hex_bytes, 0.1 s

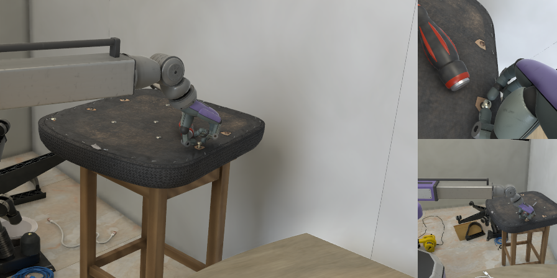R 17 580 1497, 0 100 -2, 84 1 54, 1, tips 18 32 103, 19 62 104, 7 33 79, -8 30 72, -17 31 63. Camera 783, 2 35 94, 100 -7 0

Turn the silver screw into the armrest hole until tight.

7FF80B8057B8789562FC5800800800800800800800800800800800800800800800
